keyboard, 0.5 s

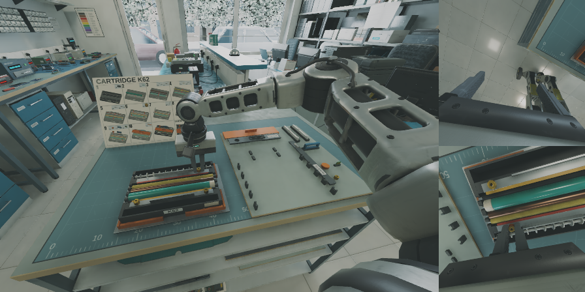R -68 362 364, 0 100 0, -98 0 -19, 13. L -478 208 14, 0 100 0, 91 0 42, 110. Base. Head -25 37. Camera 428, 0 60 80, 100 0 0

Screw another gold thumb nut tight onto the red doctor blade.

R> e51 x13
